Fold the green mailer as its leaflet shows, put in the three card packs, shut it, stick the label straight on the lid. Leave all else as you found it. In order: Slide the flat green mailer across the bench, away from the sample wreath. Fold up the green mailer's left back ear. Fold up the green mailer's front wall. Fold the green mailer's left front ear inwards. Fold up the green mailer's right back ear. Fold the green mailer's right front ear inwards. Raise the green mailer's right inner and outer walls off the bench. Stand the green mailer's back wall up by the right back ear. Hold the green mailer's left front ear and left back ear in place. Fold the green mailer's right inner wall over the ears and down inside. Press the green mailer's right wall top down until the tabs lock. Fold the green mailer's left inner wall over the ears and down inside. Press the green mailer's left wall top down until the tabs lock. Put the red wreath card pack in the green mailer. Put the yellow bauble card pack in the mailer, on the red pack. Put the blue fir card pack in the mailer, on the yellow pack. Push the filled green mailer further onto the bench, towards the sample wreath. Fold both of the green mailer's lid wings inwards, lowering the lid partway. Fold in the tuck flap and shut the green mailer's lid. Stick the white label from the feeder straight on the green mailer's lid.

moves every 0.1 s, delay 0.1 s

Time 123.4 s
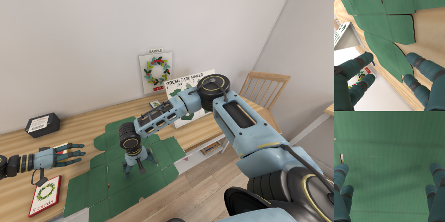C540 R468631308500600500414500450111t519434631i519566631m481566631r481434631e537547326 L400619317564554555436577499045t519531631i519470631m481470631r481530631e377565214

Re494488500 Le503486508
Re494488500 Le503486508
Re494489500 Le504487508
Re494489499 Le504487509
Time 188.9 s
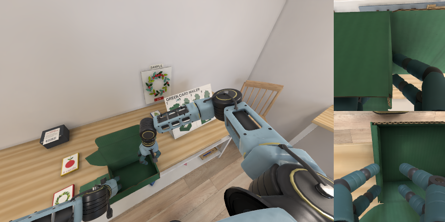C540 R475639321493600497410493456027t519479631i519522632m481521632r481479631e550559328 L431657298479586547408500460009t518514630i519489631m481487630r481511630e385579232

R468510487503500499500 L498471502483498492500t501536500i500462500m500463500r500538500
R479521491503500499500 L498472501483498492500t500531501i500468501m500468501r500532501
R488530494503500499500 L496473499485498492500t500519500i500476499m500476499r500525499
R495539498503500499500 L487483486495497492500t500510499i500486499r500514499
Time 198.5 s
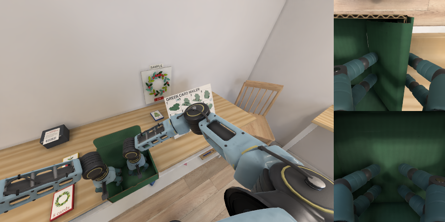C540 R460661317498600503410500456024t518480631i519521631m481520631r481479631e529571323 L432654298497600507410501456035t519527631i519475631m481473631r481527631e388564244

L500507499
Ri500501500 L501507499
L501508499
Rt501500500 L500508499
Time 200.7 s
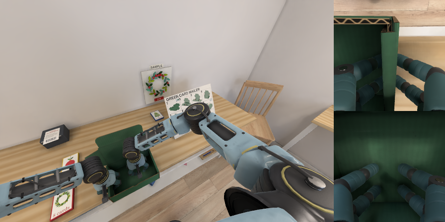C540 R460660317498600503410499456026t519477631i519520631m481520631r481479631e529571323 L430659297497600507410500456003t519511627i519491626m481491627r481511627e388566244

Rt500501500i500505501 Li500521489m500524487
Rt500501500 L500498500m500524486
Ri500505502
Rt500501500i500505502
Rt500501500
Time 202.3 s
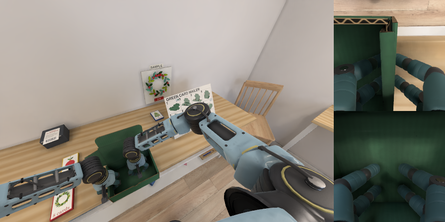C540 R460660317498600503410499456025t518479631i519521631m481520631r481479631e529571323 L430659297497600507410500456003t519510627i519491627m481491628r481510628e388566244

Ri500506502 L501498499
Lt500492496i500512494m500514493r500484491
Lt500499500i500501500m500501500r500498500
Lt500502500i500498500m500498500r500502500
Lt500503500i500497500m500497500r500503500
hold
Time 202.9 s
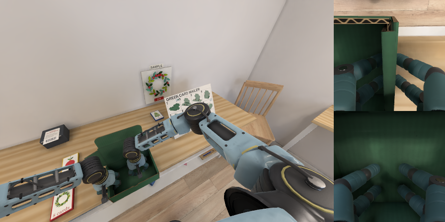C540 R460660317498600503410499456026t518479631i519522632m481520631r481479631e529571323 L430659297497600507410500456008t519513628i519489628m481489628r481513629e388566244

hold
L500494500500500499500
Ri500504501 L499482501500500497500
L498471502500500495500t500499500
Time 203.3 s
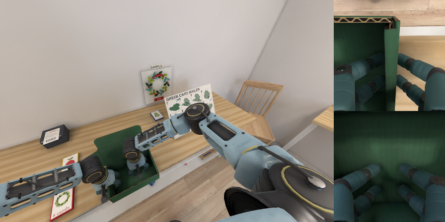C540 R460660317498600503410499456026t518479631i519522632m481520631r481479631e529571323 L430658297498600507410501457011t519514628i519487628m481487628r481514629e388565243

Rt501500499 L498465502499500494500
L497465502499500494500t500500501i500499500m500498500r500501500
Ri500503501 L495467501500501494500t500501500
Rt500499500 L491477498500501494500i500498501m500498501
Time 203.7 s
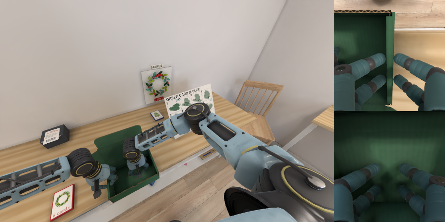C540 R460661317498600503410499456026t519480630i519522631m481520631r481479631e529571323 L429646298505600506410507457011t519514628i519487628m481487628r481515629e385561239

L487493495500501494500t500504501i500496502m500496502r500503501
Rt499500501 L487506494500500494500t500505503i500495503m500495503r500504502
L491512496t500505502i500495502m500495502r500505502
L497511497t500503501i500496501m500496501
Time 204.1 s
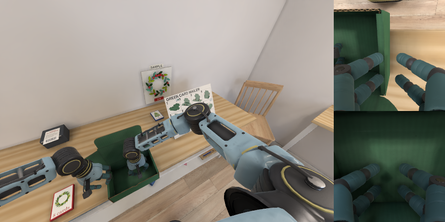C540 R460661317498600503410499456026t519479631i519521631m481520631r481479631e529571323 L425643297512599507411514457019t519518630i519483630m481482630r481518630e382560233

L500510499i500497501e502502504
Ri500503501 L500511499i500497502
L500511499
Rt500499500i500502500 Li500496503
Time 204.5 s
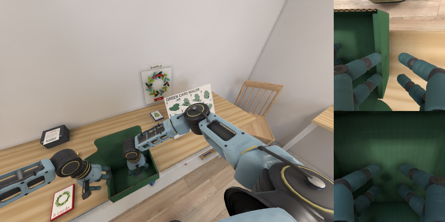C540 R460661317498600503410499456026t518480631i519522632m481520631r481479631e529571324 L425645297514599507411516457023t519520630i519481629m481480631r481520631e381560233

hold
Li500496504m500498501
Ri500501500 Li500495504
R501491499t500496500i500505500m500504500r500497500 L499505499t500512501i500482504m500485501r500512501
R501470498t500495500 L498495498499500503500t500524500i500465502m500470499r500524500
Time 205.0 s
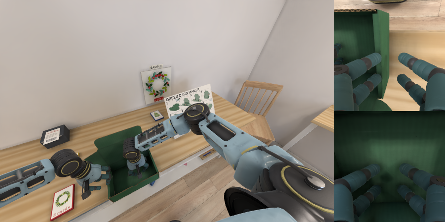C540 R460661317498600503410499456026t518479631i519522631m481520631r481479631e529571324 L425645297515599507411517457023t519520630i519481629m481480631r481520631e381561233

R506452501501500500500t500497500i500502500r500497500 L494489496t500533500i500448497m500454496r500534500
R517447505502500501500i500499500m500501500 L487484493500499504500t500525499i500464496m500471498r500527499
R531452511504500501500t500501500 L476487487500498504500i500488498m500488499
R544459518505499502500e549470509 L464494482500498505500t500505500i500504501m500501501
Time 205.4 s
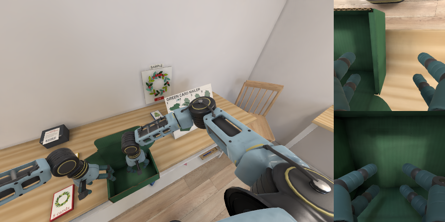C540 R463648317497600504410499456034t518475631i519526631m481524631r481476631e535564325 L423642295513599506411514457097t519552631i519438630m481442630r481550632e381559230

R552466524505499502500 L457499481499498505500r500503500
R556470526506499502500 L456502481499498505500e493496474
R557472528506500502500 L458502482499498504500e495497477
R557474529506500502500 L460502482499498504500e496497479
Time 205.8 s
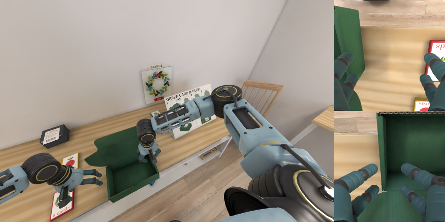C540 R479635325494599511411499455032t518476631i519525631m481524631r481476631e554555328 L408641290507600506411509455099t519557631i519441631m481442631r481557631e377557221

R554478532506499502500 L461502482499498504500i500501500
R548485537507498503500 L461503482499497505500
R538493544509497504500 L460503482499497505500
R527501551510496505500 L460503482500498505500
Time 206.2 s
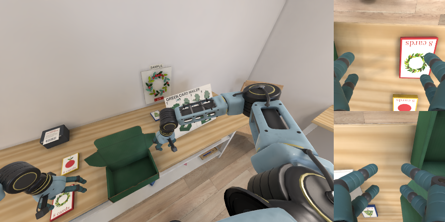C540 R497627336490598518411499454032t518476631i519525631m481524631r481476631e576552322 L393642284503600505412505452098t519557631i519443631m481443631r481557631e375557212

R514508554511495505500t500489500i500511500m500511500r500489500 L466502485500498504500
R499512554511495506500t500477500i500522500m500523500r500477500 L480502490
R483513550511495506500t500469500i500531500m500531500r500469500e484506509 L492501496
R468514546512494507500e470505515
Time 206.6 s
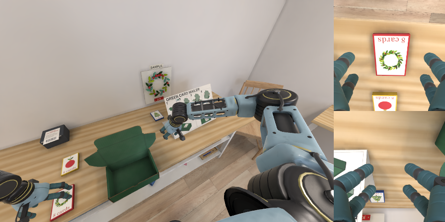C540 R502629358481593530415499448062t518460632i519538632m481538631r481462632e581554320 L381643278498600505413501450098t519557631i519443631m481443631r481557631e375557206

R457514543512494507500i500514499
R450515541512494507500
R448515540511498507500
R450517541511504507500
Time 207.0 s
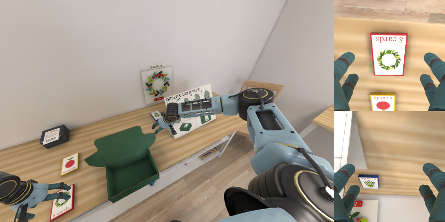C540 R490634372473588539418500443097t518443631i519556631m481556631r481444631e571556324 L381643278498600505414500450098t519557631i519443631m481443631r481557631e375557205

R453518542511510507500
R455520543511515506500e434526501
R463518536509516505500
R477511521506511504500
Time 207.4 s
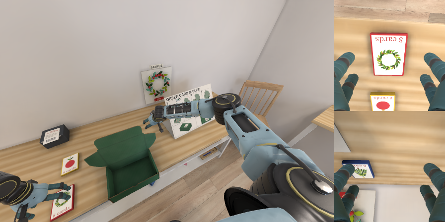C540 R473641388471580552413501450097t518443631i519557631m481557631r481443631e551564327 L381643278498600505414500450098t519557631i519443631m481443631r481557631e375557205

hold
hold
hold
hold
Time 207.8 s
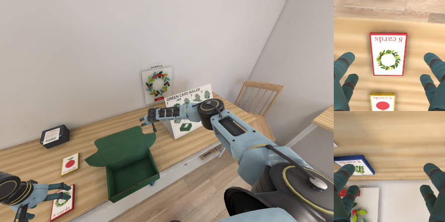C540 R467643394474577559409500459097t518443631i519557631m481557631r481443631e542568326 L381643278498600505414500450098t519557631i519443631m481443631r481557631e376557205

hold
hold
R502499500
L502499500
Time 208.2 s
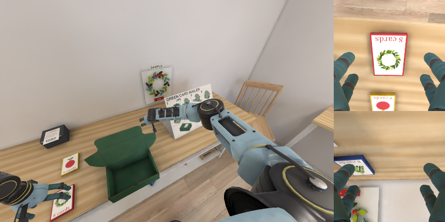C540 R467644394474577559409500459097t518443631i519557631m481557631r481443631e542568326 L381643278498600505414500450098t519557631i519443631m481443631r481557631e376557205

hold
hold
hold
L499518503
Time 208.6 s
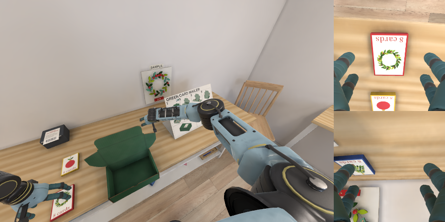C540 R467643394474576559409500459097t518443631i519557631m481557631r481443631e542568326 L381643278498600505414500450098t519557631i519443631m481443631r481557631e375557205

L497535506
L496543508e502512526
L496539508
L497530506
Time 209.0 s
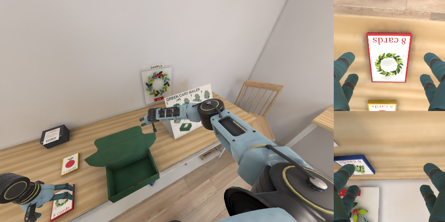C540 R467643394474576559409500459097t518443631i519557631m481557631r481443631e542568326 L380653280498600504414500450098t519557631i519443631m481443631r481557631e376560211

L499520504
L500511501
L501504500
hold
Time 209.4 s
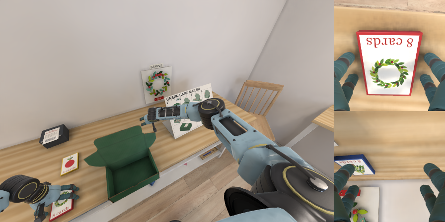C540 R467642394474576559409500459097t518443631i519557631m481557631r481443631e542568326 L379661282498600505414500450098t519557631i519443631m481443631r481557631e377562216

Lt500494500i500506500m500506500r500494500
Lt500488500i500512500m500512500r500488500
Lt500488500i500512500m500512500r500488500
Lt500488500i500512500m500512500r500488500
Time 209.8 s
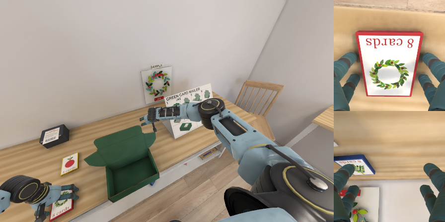C540 R467643394474576559409500459097t518443631i519557631m481557631r481443631e542568326 L379661282498600505414500450088t519552631i519448631m481448631r481552631e377563216

Lt500488500i500512500m500512500r500488500
Lt500498500i500504500m500504500r500497500
Lt500494500i500511500m500511500r500490500
Lt500490500i500518500m500518500r500483500
L501499500t500488500i500519499m500519499r500482499
L500494500
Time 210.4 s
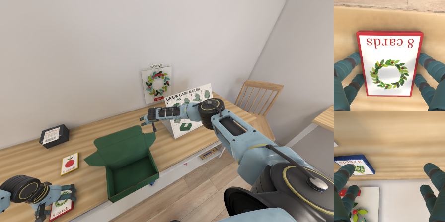C540 R467643394474576559409500459097t518443631i519557631m481557631r481443631e542568326 L379661282498600505414500450074t519545631i519455631m481455631r481545631e377563216

L500487499
L501475499
L501467499
L501473499
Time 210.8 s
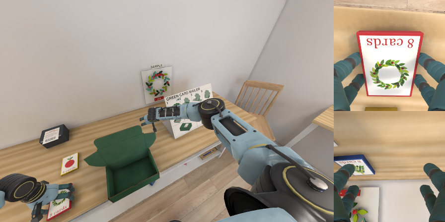C540 R467643394474577559409500459097t518443631i519557631m481557631r481443631e542568326 L379655282498600505414500450074t519545631i519455631m481455631r481545631e376561214

hold
L501496500
hold
hold
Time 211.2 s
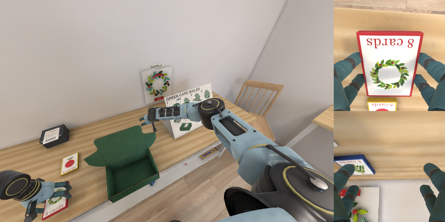C540 R467643394474576559409500459097t518443631i519557631m481557631r481443631e542568326 L379650282498600505413500450074t519545631i519455631m481455631r481545631e376559212

L519488492
L537477485500501500500
L550470480e499490485
L554469480e499489488
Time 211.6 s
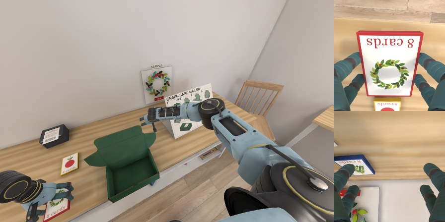C540 R467643394474577559409500459097t518443631i519557631m481557631r481443631e542568326 L387646279498600505413500450074t519545631i519455631m481455631r481545631e376558209

L555471483499501500500
L555473489499502499500
L555476496
L557478502
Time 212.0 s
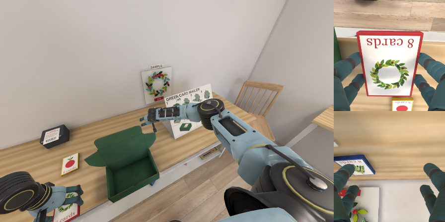C540 R467643394474577559409500459097t518443631i519557631m481557631r481443631e542568326 L405636274497600505413500451074t519545631i519455631m481455631r481545631e375555206

L559481509500501500500
L560484515500502500500e509491553
L560487520
L558488522
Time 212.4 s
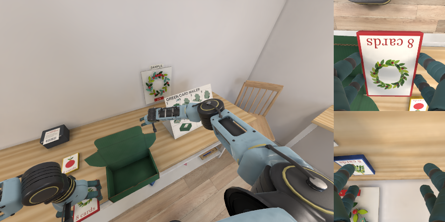C540 R467644394474577559409500459097t518443631i519557631m481557631r481443631e542569326 L426630278497600505412500453074t519545631i519455631m481455631r481545631e377554219

L554492527500501499500
L548497532500502499500
L541504539e530503550
L534509544
